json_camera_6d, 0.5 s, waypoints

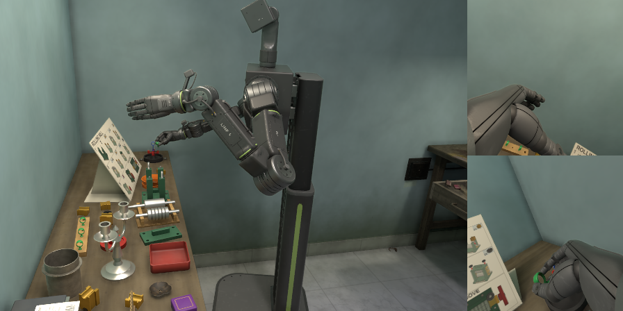R -376 -62 1900, -62 62 -47, -75 -30 59, 8, tips 13 24 105, 13 53 105, 5 37 57, -9 34 51, -18 33 46. L -264 -151 1136, -60 2 80, 78 -18 60, 81, tips 13 10 103, 18 -89 104, 3 -90 105, -11 -90 102, -24 -88 86. Base. Camera 689, 5 -94 -33
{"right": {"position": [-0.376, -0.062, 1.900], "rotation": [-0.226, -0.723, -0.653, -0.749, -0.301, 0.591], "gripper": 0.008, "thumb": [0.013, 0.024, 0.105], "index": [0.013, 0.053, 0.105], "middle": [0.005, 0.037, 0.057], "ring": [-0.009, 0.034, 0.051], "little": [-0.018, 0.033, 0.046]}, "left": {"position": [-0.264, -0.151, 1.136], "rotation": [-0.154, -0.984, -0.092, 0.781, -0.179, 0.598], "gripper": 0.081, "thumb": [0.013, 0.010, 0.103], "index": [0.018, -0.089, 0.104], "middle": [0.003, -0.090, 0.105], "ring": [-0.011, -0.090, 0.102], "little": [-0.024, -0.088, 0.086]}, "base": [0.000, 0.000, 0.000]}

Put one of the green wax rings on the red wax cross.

{"right": {"position": [-0.371, -0.066, 1.924], "rotation": [-0.064, -0.937, -0.345, -0.698, -0.205, 0.686], "gripper": 0.000, "thumb": [0.013, 0.030, 0.103], "index": [0.014, 0.047, 0.104], "middle": [0.005, 0.037, 0.057], "ring": [-0.009, 0.035, 0.051], "little": [-0.018, 0.033, 0.046]}, "left": {"position": [-0.264, -0.151, 1.136], "rotation": [-0.154, -0.984, -0.093, 0.781, -0.179, 0.598], "gripper": 0.081, "thumb": [0.013, 0.010, 0.103], "index": [0.018, -0.089, 0.104], "middle": [0.003, -0.089, 0.105], "ring": [-0.011, -0.090, 0.102], "little": [-0.024, -0.088, 0.086]}, "base": [0.000, 0.001, 0.000]}
